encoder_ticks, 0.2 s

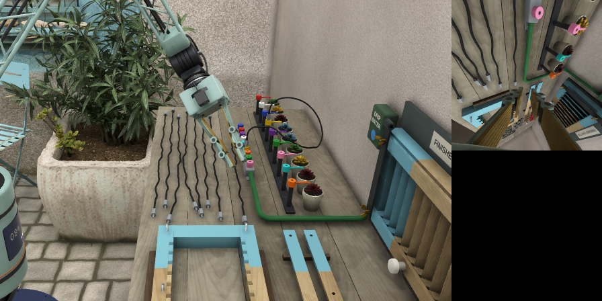R joints -18 31 118 -79 48 6, 798 -14 148, 43 -63 -65, 83 0 55, 23. Torso joints 38. Base. Camera 659 -1165 756, 9 89 -45, 100 -7 5
1848,2401,3393,1149,2590,2112,23,38,0,0,2048

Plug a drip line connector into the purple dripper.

1895,2417,3355,1195,2597,1882,56,38,0,0,2048
